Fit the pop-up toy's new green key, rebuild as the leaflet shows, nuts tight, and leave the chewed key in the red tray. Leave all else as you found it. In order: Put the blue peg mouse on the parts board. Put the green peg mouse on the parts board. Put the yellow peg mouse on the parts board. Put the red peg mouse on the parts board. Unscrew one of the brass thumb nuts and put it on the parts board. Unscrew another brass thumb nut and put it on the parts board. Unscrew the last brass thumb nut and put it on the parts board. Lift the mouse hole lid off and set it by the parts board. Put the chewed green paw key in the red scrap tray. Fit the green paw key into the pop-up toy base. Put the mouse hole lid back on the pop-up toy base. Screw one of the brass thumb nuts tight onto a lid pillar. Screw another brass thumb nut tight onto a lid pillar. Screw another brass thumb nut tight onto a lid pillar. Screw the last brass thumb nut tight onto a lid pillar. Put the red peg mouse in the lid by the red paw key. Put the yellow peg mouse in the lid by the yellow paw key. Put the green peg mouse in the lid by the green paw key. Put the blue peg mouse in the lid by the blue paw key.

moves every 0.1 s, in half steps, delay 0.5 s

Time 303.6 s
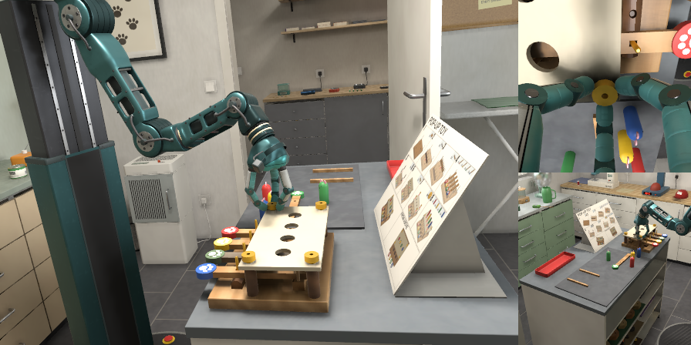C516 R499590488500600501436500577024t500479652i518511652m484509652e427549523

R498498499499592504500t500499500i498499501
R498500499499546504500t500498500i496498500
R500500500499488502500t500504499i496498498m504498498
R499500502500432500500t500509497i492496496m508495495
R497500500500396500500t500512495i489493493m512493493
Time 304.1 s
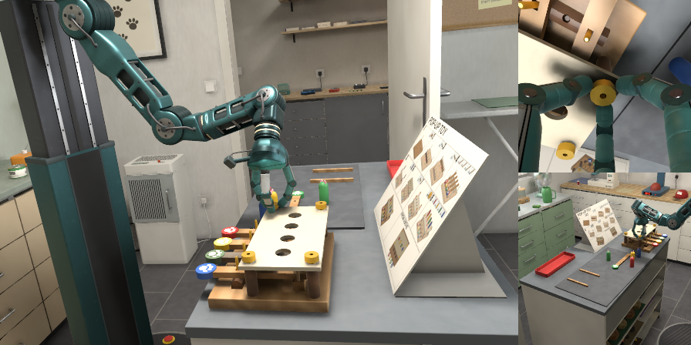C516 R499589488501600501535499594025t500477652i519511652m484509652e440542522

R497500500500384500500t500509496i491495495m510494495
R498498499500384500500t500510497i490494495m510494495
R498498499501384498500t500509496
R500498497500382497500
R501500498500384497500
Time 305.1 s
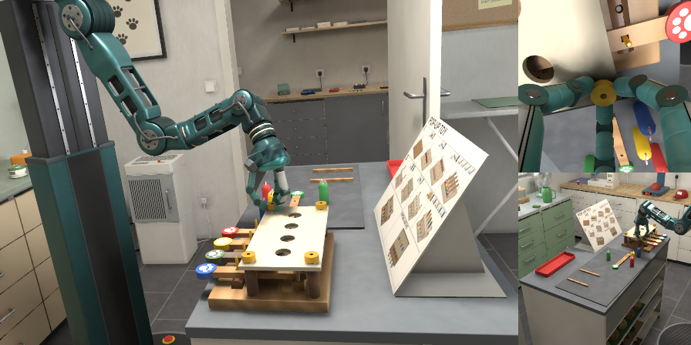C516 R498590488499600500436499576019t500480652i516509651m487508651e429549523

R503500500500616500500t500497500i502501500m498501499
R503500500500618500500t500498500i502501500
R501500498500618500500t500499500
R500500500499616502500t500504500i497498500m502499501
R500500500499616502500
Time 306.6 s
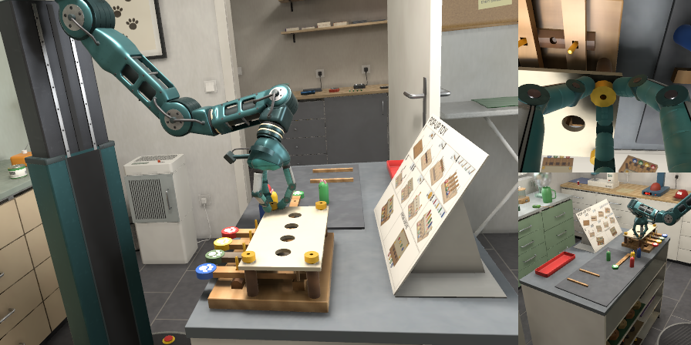C516 R499590487500600499562500578020t500480652i516509651m485508652e446537520

R497498500501384498500t500508497i491495496m509494496
R500500500501386498500t500509496i491494495m510494494
R500498500500384497500m510494495
R500498500500410497500t500504499i495497498m505497498
R501498498498454499500t500499500i499500500m499500500
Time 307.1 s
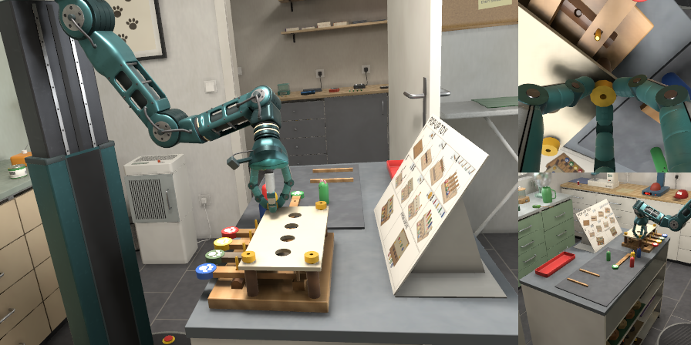C516 R499589488500600501493499600020t500480652i516509651m486508651e437544523

R503498500500512500500i501500500
R502500501500568500500t500498500i501501500m499501500
R502502501500604500500t500497500i501501499m499501499
R500502500500616500500i501501499m498501499
R500500500499618502500m498501500
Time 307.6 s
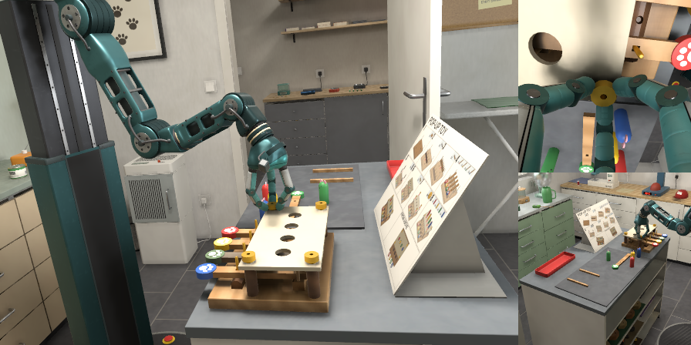C516 R498589488500600500417500555020t500480652i516509651m486508652e425550522

R501498498499620502500t500501500
R501498498499618502500t500504500i499499501m502499501
R498500499500618503500
R498500499499592504500t500499500
R498498499500548503500i497498501m502499500
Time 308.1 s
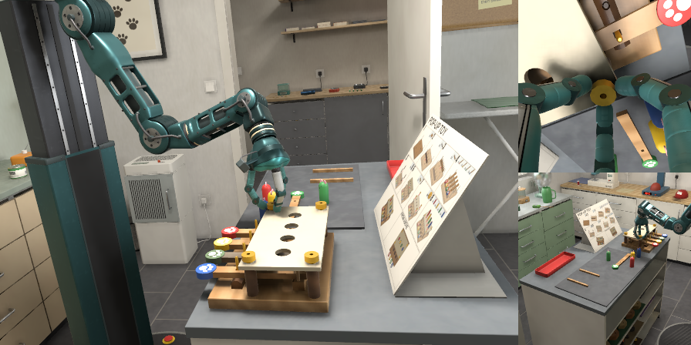C516 R498589488501600501472499596026t500476652i518511651m483510651e430548523

R497498500500488500500t500502499i499499499m502499499
R497500500500432500500t500507498i494497497m507496496
R497500500499396502500t500511497i490494495m511493494
R499500502500384500500t500510497i490494495m512493494
R500498500500384500500
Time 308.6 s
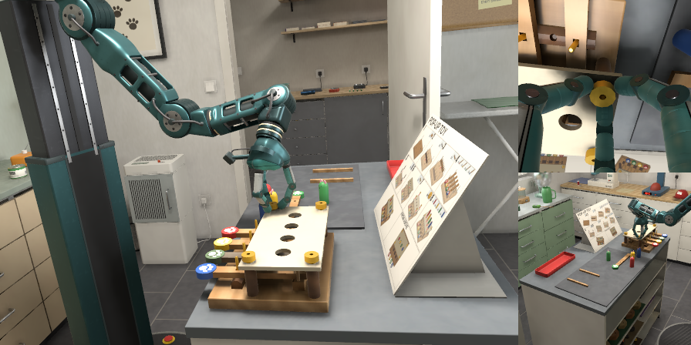C516 R499589488501600500558499582024t500478652i518510652m484509652e445538520

R500498500498384499500t500509496m510494495
R500500500500384497500
R500498500501384498500
R501498498500410497500t500505498i495497497m505497497
R503498500500454497500t500501500i499500500m500500501
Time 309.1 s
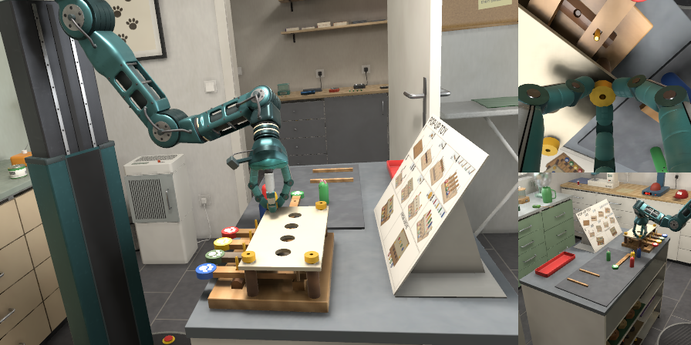C516 R498589488499600501494499600019t500479652i515509651m486508651e437544523

R503498500500512500500t500499500i501500500m499500500
R503500500500568500500t500498500i501501500m499501500
R502502501500604500500t500497500i501501499m499501499
R500500500500616500500t500497500i502501499m498501499
R501500498499616502500i502501500
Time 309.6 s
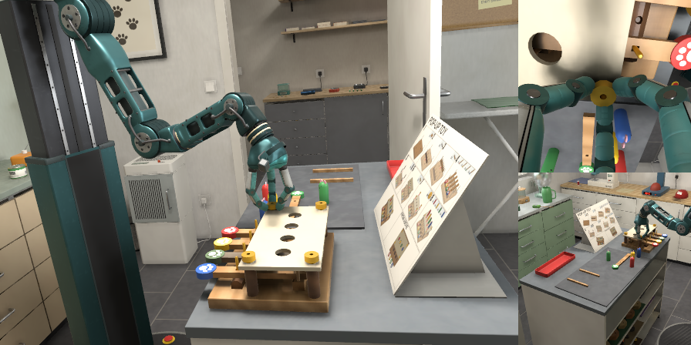C516 R498589488500600500417500555020t500480652i516509651m486508652e425550522

R501500498499616502500
R500500500499618502500t500505500i498499501m502499501
R500498500500616503500t500504500
R500498500500590503500t500504500i497498501
R498498499500546503500t500501500i499500500m501500500
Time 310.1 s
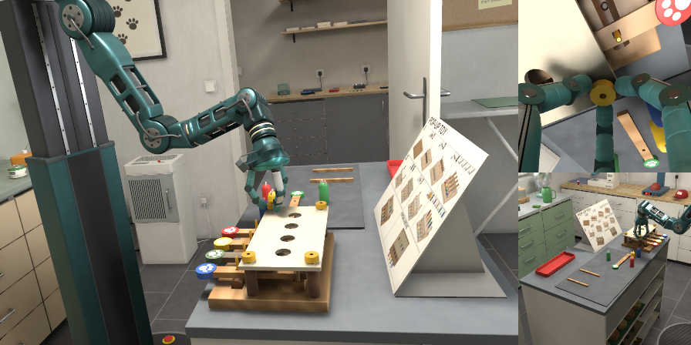C516 R498589488501600501473499596026t500476652i518511651m483510652e431548523

R497500500499488502500t500504498i496498498m505497498
R499500502500432500500t500508497i492495496m509495495
R499500502500396500500t500507497i493496496
R499498502500386500500t500507497i492496496
R500498500500384500500t500508497i492495496m509495495
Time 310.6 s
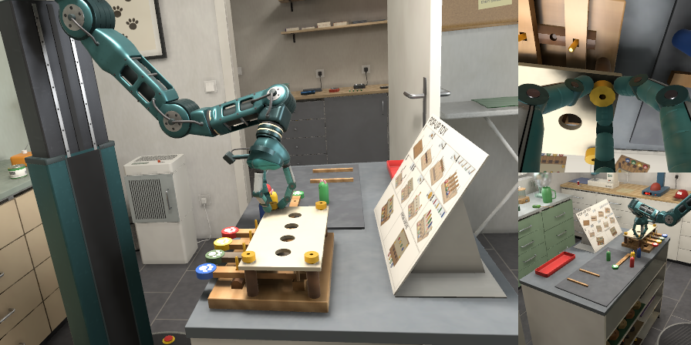C516 R499589488501600500561500580023t500478653i517510653m484509653e445538520

R500498500501384498500t500509496i491495495m510494494
R500498500500382497500
R500498500500384497500
R503496500500410497500t500504499i495497498m505497498
R503498500500454497500t500500501i500500501m500500501
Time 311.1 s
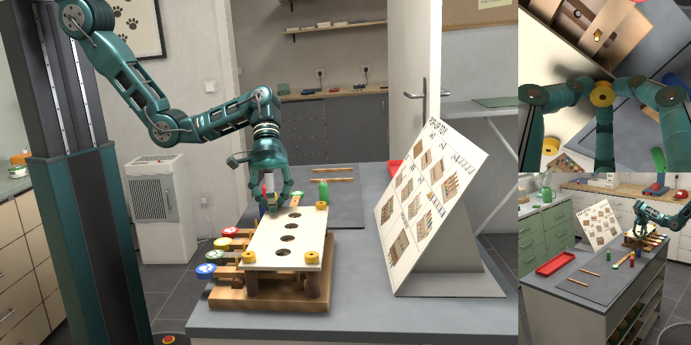C516 R498589488499600501494499600020t500480652i515509651m485508652e437544523

R503498500500512497500t500499500i501500500m499500500
R502498501500568500500t500498499i501500499m499501499
R502500501502602501500t500497499i501501499m498501499
R500502500499616502500t500497500i502501500m498501500
R501500498499618502500t500497500i502501500m498501500
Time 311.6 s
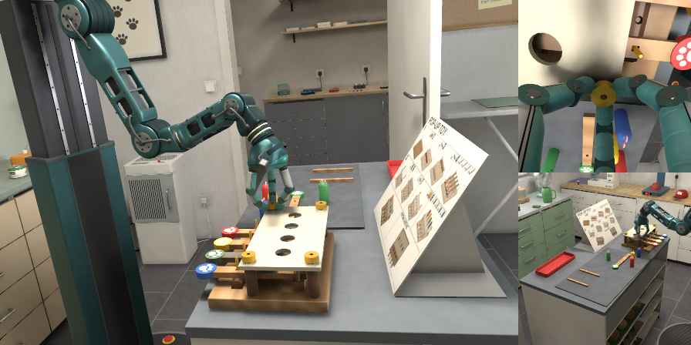C516 R498589488499600500417499555020t500480652i516509652m485508652e426550522

R501498498499618502500t500499500
R500498500499618502500t500504501i497498501m503498501
R498500499500616503500t500504501i497498501m503499501
R498500499500590503500t500504501
R498500499500546503500t500502499i498499499m501499499
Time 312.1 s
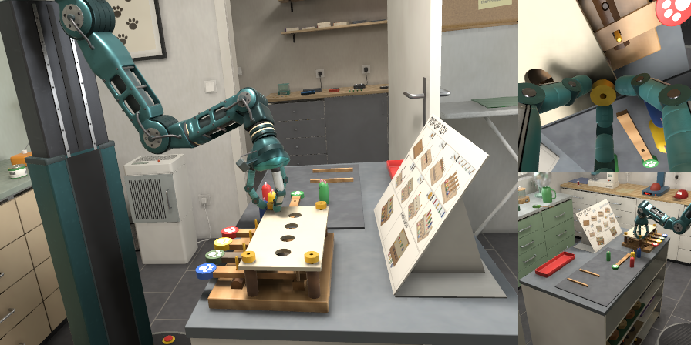C516 R498589488500600501473499596027t500476652i519511652m483510652e431548523

R500500500499488502500t500505497i494497496m506496496
R499500502500432500500t500506496i492496495m509495495
R499498502500396500500t500506497i493496496
R499498502500384500500t500507498i492496497
R500498500500384500500t500508497i491495496m509495496
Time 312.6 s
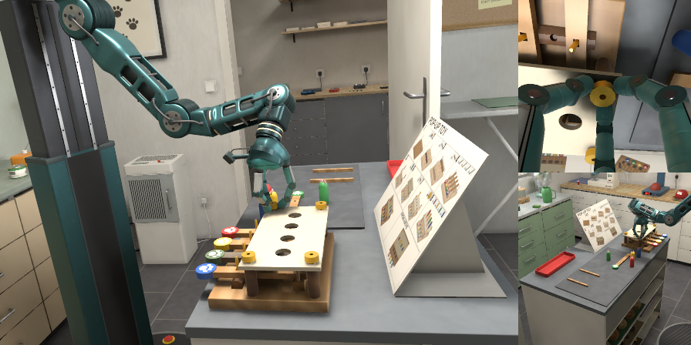C516 R499589488500600500561500580023t500479653i517510653m484509653e445538520

R498496499500384497500t500509496i490494495m510494495
R500498500500384497500t500510496m511494495
R500498500500384497500t500509496
R501496498500410497500t500505498i495497497m505497497
R503498500500456497500t500499500i499500500m499500500
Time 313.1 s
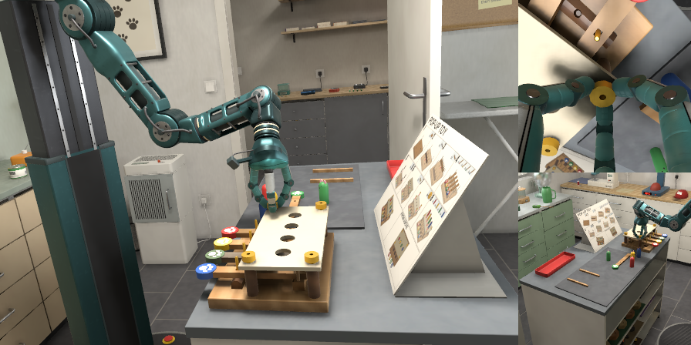C516 R498589488499600501493499600020t500479652i515509651m486508651e437544523

R503498500500512500500i501500500
R502498501500568500500t500498500i501501500m499501500
R502500501502604501500t500498500m498501500
R500500500500616500500t500497500i502501500m498501500
R501500498499618502500
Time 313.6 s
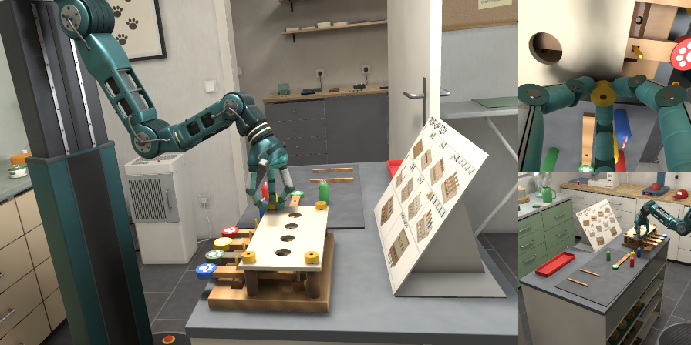C516 R498589488500600500417500555020t500480652i516509652m485508652e425550522

R500500500499618502500
R500500500499618502500t500504500i496498500m503498500
R498500499500618503500
R498498499499592504500t500502500
R498498499499546504500t500502499i498499499m502499499
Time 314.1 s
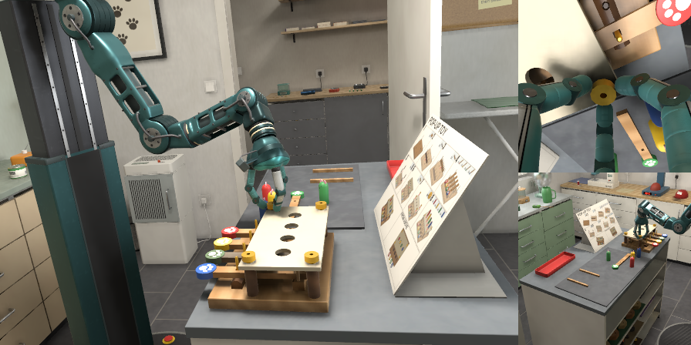C516 R498589488501600501472499596026t500476652i518511652m483510652e431548523

Rt500505497i494497496m507496496
Rm508495495
hold
R498498499500474500500i495497497
R498498499501430498500t500506498i494496497m509495496
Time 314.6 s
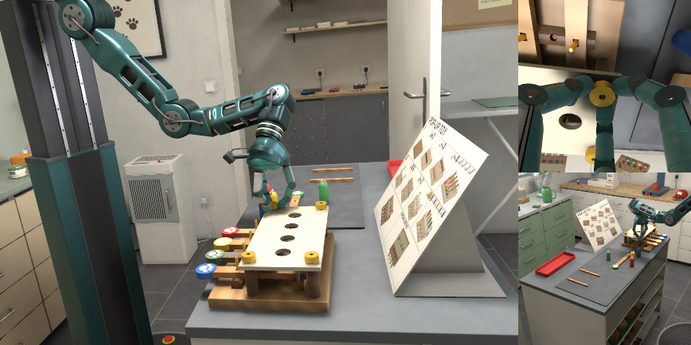C516 R499589488500600500561500579022t500478652i516509652m484509653e445538520

R497498500501398498500i492496496m509495495
R497498500498386499500t500507498i491495496m510494495
R498498499498386499500t500507497
R498498499498386499500
R498498499501384498500
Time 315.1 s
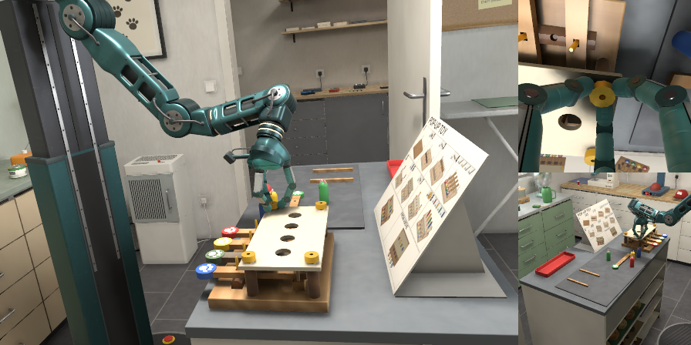C516 R499589488500600501551500586020t500479651i515509651m485508651e446538520

R501498498501384498500
R501498498500410497500t500504499i496498498m505497498
R503498500500454497500t500500501i499500500m499500500
R503498500498512499500t500499500i501500500
R503500500500568500500t500498500i501501500m499501500
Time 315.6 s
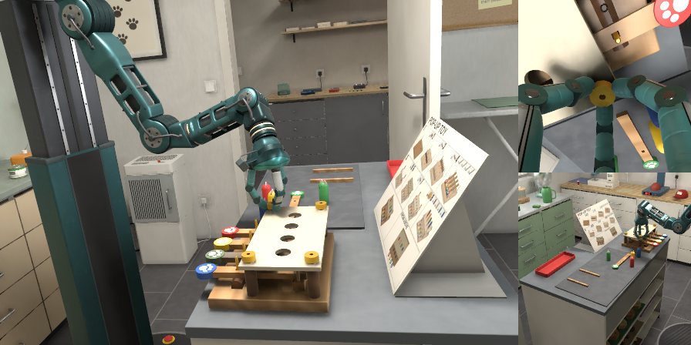C516 R498589488499600500453499589019t500479651i515508651m486508651e431548523

R502502501502602501500t500497499i501501499m499501499
R500500500500616503500
R500500500499618502500t500499500
R500500500499620502500t500501500
R500500500499618502500t500502501i498499501m502499501
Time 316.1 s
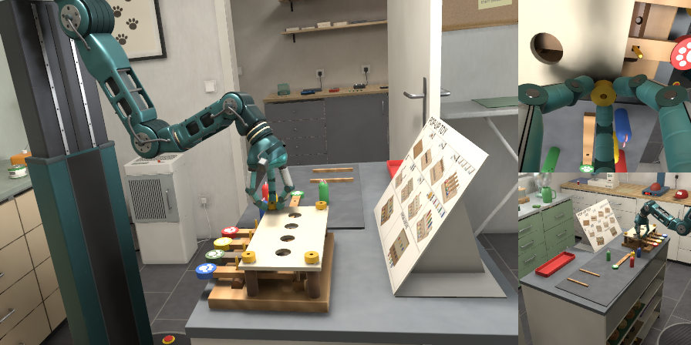C516 R498589488500600500423500564023t500479652i517510652m484509652e425550522

R500498500499618502500t500503501
R498498499499592504500t500503501m502499501
R498498499499546504500t500501500i500500499m500500499
R498500499500488503500t500503498i496498498m505497497
R497500500500432500500t500505497i493496496m509495495
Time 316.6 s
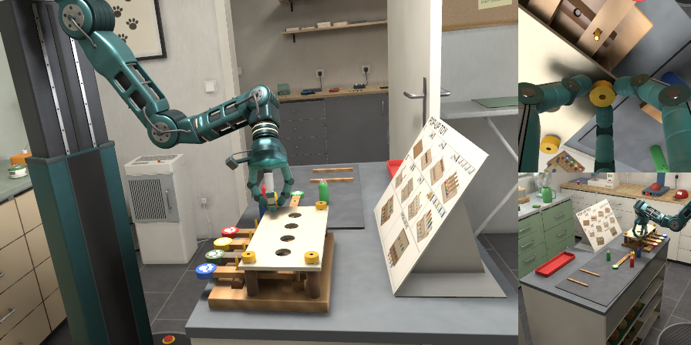C516 R498589488501600501515499599025t500477652i517510651m483510651e436544523

R497500500501396498500
R497498500500384500500t500506497i492495496
R498498499500384500500t500507497i491495496m509495496
R498498499498384499500t500508497i490494495m510494495
R500498500500384497500
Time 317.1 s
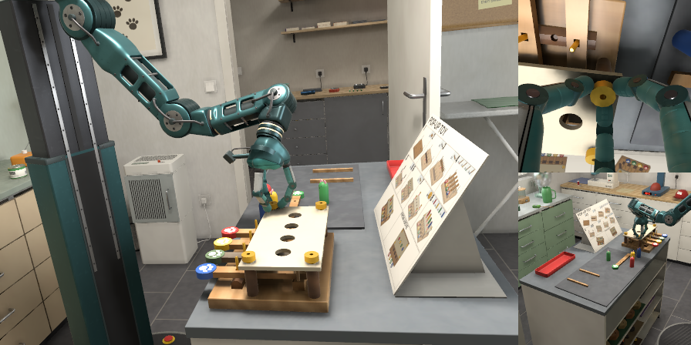C516 R499589488500600500552500585021t500479652i516509651m484509651e445538520

R500498500500384497500t500507497
R501498498500408497500t500504499i495497498m505497498
R501498498500454497500t500500499i499500500m499500500
R503498500501514498500t500499500i501500500
R502500501500568500500t500498500i501501500m499501500
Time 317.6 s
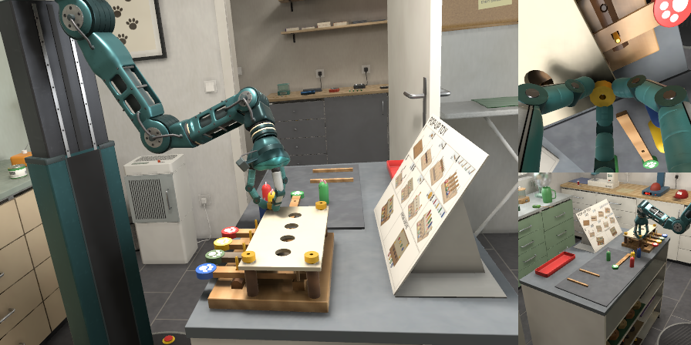C516 R498589488499600500454499589019t500479651i515509651m486508651e431547523

R502500501500602500500t500498500i502501499m499501499
R501500498499614502500t500498500
R501500498499616502500m499501500
R500500500499616502500t500501500
R500500500499616502500t500503501i499499502m501499502
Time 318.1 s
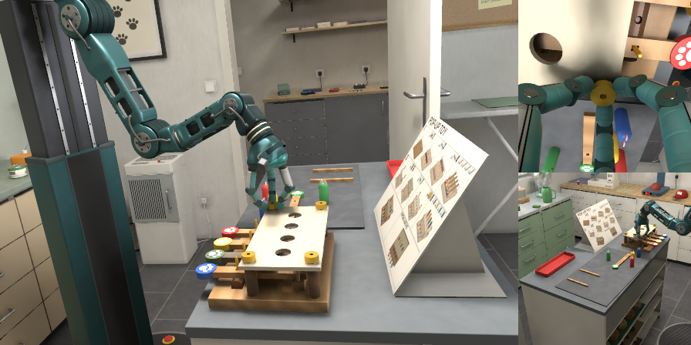C516 R498589488500600501423499564023t500478651i516509652m484509652e425550522

R500498500499616502500m502499501
R500498500499592502500t500504501i498499501m503498501
R500498497500546503500t500501500i499500500m501499500
R498500499502488501500t500504498i495497497m506497497
R499500502501432498500t500507496i491495495m510494494
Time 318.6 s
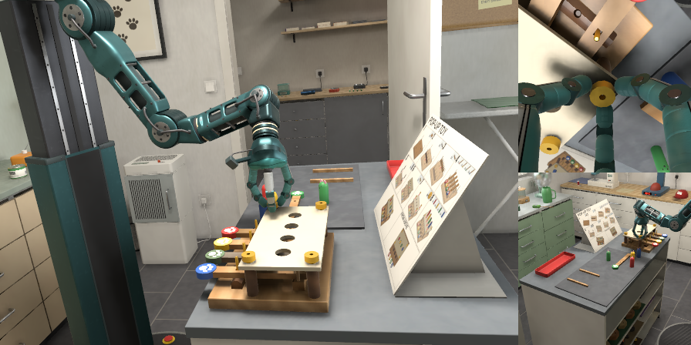C516 R498589488501600501515499599026t500477652i518510651m483510651e437544523

R499500502500396500500i492495496m509495495
R499498502500384500500t500507497i492495496m509495495
R500498500500382500500t500508497i491495496m510494495
R500498500500384497500t500509496i490494495m511494494
R500498500500384497500
